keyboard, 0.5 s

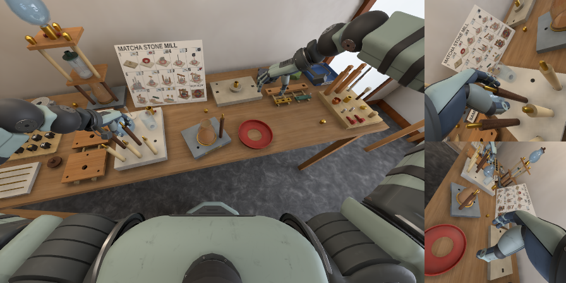R 214 361 422, 0 100 1, -94 0 33, 64, tips 12 1 105, 20 78 105, 5 78 106, -8 34 55. L -342 455 315, 0 100 0, -19 0 -98, 37, tips 13 -15 104, 20 -64 105, 5 -65 105, -9 -34 56. Base. Head 0 60. Camera 623, 0 87 49, 100 0 0

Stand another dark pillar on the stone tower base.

L> f3 x8 thumb 0 -5 1 index -2 2 1 middle -2 2 1
